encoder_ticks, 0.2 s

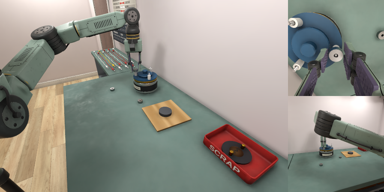R joints -52 108 83 81 73 100 102, 781 85 127, 0 0 -100, -71 70 0, 30. Torso joints 586. Base. Camera 319 -465 403, 58 61 -54, 71 -70 -4
1460,3281,2988,2975,2877,3182,3213,30,586,0,0,2048

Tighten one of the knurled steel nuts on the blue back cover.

1458,3303,3013,2974,2852,3162,2890,30,586,0,0,2048
